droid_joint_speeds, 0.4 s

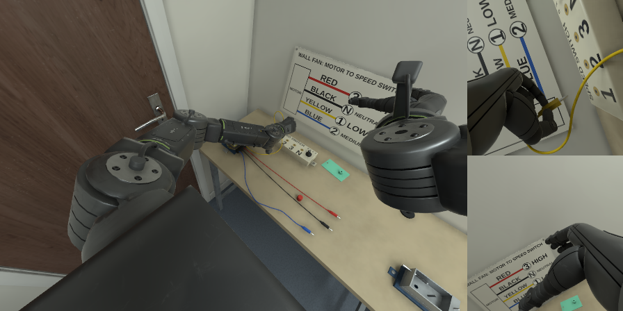R joints 148 4 -124 127 -133 69 25, 484 72 471, 63 68 -37, 75 -65 10, 81, tips 13 -10 103, 18 89 104, 3 90 105, -11 90 102, -24 88 86. L joints 52 44 -79 73 -24 -36 34, 686 339 108, 63 65 -42, -74 67 -7, 1, tips 15 -29 90, 15 -46 92, 5 -38 53, -9 -36 47, -18 -35 42. Torso joints 794. Camera 106 57 657, 42 45 -79, 72 -69 0

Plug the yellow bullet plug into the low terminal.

[0.00, 0.00, 0.00, 0.00, 0.00, 0.00, 0.00, 0.00, 0.000, 0.000, 0.000, 0.000, 0.000, 0.000, 0.000, 0.000, 0.000, 0.000, 0.000, 0.000, 0.000, 0.000, 0.000, -0.03, -0.04, 0.00, -0.08, -0.10, 0.02, 0.05, 1.00, -0.003, 0.013, 0.010, -0.003, -0.011, 0.011, 0.000, 0.000, 0.000, 0.000, 0.000, 0.000, -0.001, -0.003, 0.000, 0.000]
